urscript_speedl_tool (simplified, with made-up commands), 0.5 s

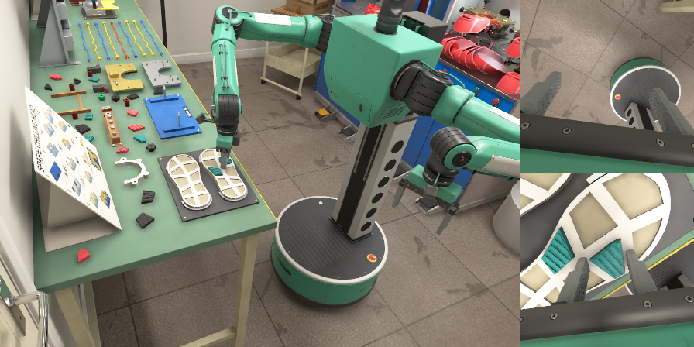R -46 803 1037, -1 100 1, 10 -1 99, 46. L 457 647 669, 0 100 0, -73 0 69, 110. Base. Camera 1700, 6 63 77, 100 -9 0

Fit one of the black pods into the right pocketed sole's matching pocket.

right: speedl(in_tool([0.051, 0.063, -0.143, 0.00, -0.01, -0.25]), a=5)
right: rq_move(148)
left: speedl(in_tool([0.000, 0.000, 0.000, 0.00, 0.00, 0.00]), a=5)
left: rq_move(0)
set_base([0.000, 0.000, 0.000])
